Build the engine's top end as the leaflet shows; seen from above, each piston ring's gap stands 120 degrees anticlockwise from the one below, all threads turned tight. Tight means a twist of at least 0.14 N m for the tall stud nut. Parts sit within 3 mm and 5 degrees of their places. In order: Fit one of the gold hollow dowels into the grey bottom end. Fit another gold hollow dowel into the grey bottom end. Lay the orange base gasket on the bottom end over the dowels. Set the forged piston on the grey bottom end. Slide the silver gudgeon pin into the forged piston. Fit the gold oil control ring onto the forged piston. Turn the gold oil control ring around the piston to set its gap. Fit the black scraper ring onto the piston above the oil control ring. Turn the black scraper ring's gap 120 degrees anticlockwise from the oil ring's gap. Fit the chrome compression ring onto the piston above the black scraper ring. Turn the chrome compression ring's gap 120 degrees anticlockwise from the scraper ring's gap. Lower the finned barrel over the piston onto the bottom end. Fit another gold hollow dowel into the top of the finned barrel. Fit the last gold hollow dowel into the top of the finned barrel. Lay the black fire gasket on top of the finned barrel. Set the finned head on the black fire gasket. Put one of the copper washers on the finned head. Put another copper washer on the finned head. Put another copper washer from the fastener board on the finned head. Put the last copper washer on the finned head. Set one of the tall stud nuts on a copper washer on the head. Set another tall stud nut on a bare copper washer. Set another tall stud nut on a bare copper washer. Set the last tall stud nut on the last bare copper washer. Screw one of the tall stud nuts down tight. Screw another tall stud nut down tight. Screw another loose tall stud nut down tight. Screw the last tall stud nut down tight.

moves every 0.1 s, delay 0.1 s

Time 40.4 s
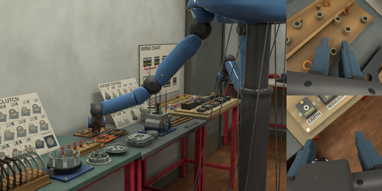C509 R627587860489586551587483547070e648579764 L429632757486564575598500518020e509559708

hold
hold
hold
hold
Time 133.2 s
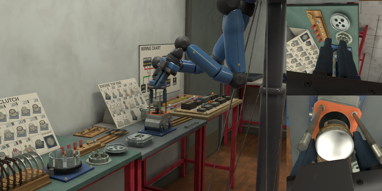C509 R518595775500600500401500516063e598538782 L513557680448585495556529423012e611550690

hold
hold
hold
hold
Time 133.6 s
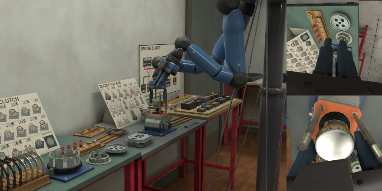C509 R518595775500600500401500516068e598538782 L513557680448585495556529423012e611550690

R500500500500502500500
R500500499500512500500
R500499499500521500494
R500499499500516500500
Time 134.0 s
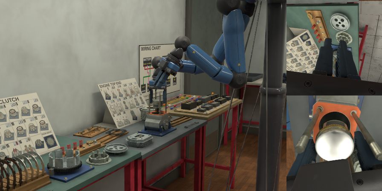C509 R518596775500600500404500528068e598538782 L513557680448585495556529423012e611550690

hold
hold
R500500500500498500500
R501500501500489500500
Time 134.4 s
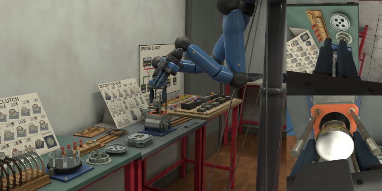C509 R518595775500600500407500537063e598538782 L513557680448585495556529423012e611550690

R501500502500481500500
R501500502500486500500
R501500501500495500505
hold
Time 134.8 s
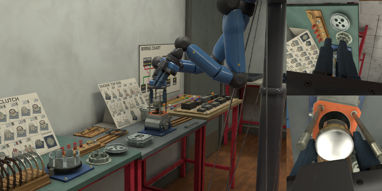C509 R518595775500600500402500519063e598538782 L513557680448585495556529423012e611550690

hold
hold
hold
hold
R500494500500507500503
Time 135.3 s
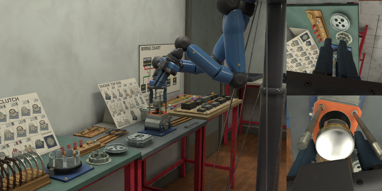C509 R519595775500600500402500518068e598539782 L513557680448585495556529423012e611550690

R500487500500514500500
R501475500500517500500
R501463500500518500460
R501456501500519501460
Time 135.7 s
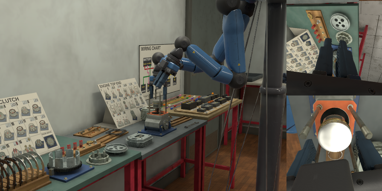C509 R519587775500600500408500539071e598539782 L513557680448585495556529423012e611550690

R502455505500520504460
R508463515498524509500
R514473526497527512460
R522488537498527510465
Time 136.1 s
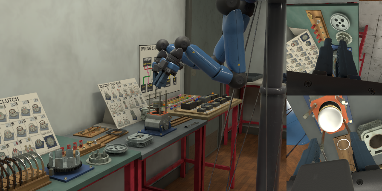C509 R521569780490599499427493568048e600540783 L513558680448585495556529423012e611550690

R528502544498525506500
R529513545498523501500
R529520543499521496500
R528524541499518493500
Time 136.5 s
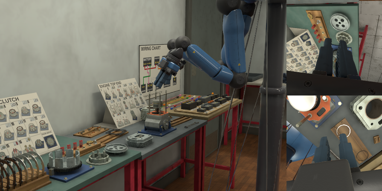C509 R533571799483599501458491590020e613546789 L513557680448585495556529423012e611550690

R528526540498517491500
R528527539497517491500
R529529538497517491500
R527530538499516494500
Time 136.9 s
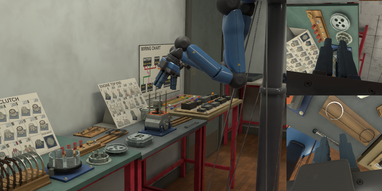C509 R543581814495600501479498598020e619547793 L513557680448585495556529423012e611550690

R525531537500515498500
R524532536500516500500
R524533535501516500500
R523535534501517500500
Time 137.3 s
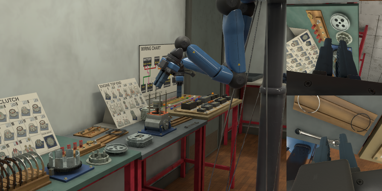C509 R556597833500600499508501600020e625548795 L513557680448585495556529423012e611550690

R522536534501517500500
R521537533501518500500
R519537531501520500500
R516535526501520500500
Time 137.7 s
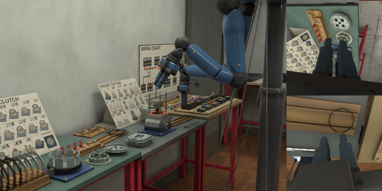C509 R566614848500600499535500594020e628548798 L513557680448585495556529423012e611550690

R513531520501519500500
R508523513501516501500
R504514506500511501500
R501506502500505500500
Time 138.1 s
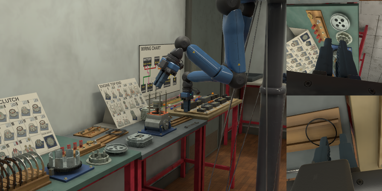C509 R571626856500600500558500581020e627548802 L513557680448585495556529423012e611550690

hold
hold
hold
R499507500500499500500
R499514501501498500500
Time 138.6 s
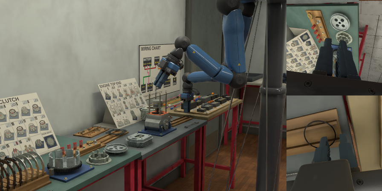C509 R571627856500600500560500580020e626547803 L513557680448585495556529423012e611550690

R499514502501497500500
R499511501
R499509500500499500500
R500508500
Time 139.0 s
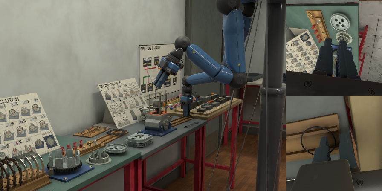C509 R570633857500600501558500582020e624547804 L513557680448585495556529423012e611550690

R500504500
hold
hold
R500500500500500500480
hold
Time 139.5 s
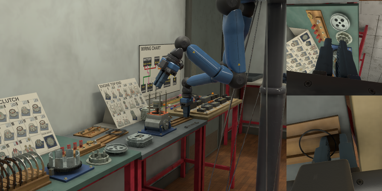C509 R570635857500600501557500582020e623546805 L513557680448585495556529423012e611550690

hold
hold
hold
hold
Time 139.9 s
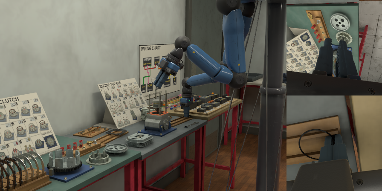C509 R570635857500600501557500582005e623546805 L513557680448585495556529423012e611550690

hold
hold
R500490500 L496501505506503500503
R500479498 L492501512513506499500
R496472490500501500500 L491502519520508497500
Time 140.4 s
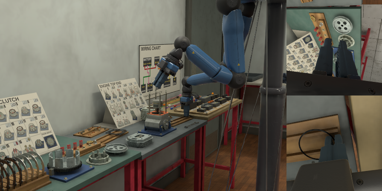C509 R570632857500600501557500582004e624547804 L512558682448586502554534423012e610550690

R492469479500502500500 L493503526526510495500
R488470469500503499500 L499504531530510492500
R485474461 L505503533532508489500
R484478458499502500500 L511503535532506486500
